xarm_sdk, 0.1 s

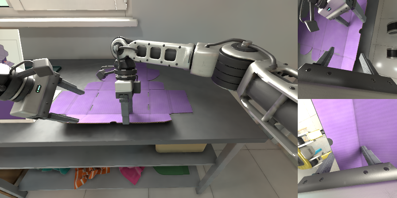R 436 9 31, -37 6 -93, 92 -14 -38, 80. L 426 150 102, 35 -49 -80, -87 13 -47, 76. Base. Head -9 40. Camera 122 -13 354, 76 -12 -64, -16 -99 0
right.set_servo_cartesian([436.2, 8.7, 31.0, -157.7, -0.2, 81.5])
right.set_gripper_position(621)
left.set_servo_cartesian([426.2, 150.1, 101.9, -149.6, -22.7, -111.4])
left.set_gripper_position(588)
base.move(0.0, 0.0, 0.0)
head.move(-9.0, 39.9)

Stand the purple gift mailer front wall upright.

right.set_servo_cartesian([439.4, 7.2, 24.3, -150.2, -0.2, 81.5])
right.set_gripper_position(592)
left.set_servo_cartesian([427.5, 126.6, 93.9, -149.6, -22.8, -111.3])
base.move(-0.1, 0.0, 0.0)
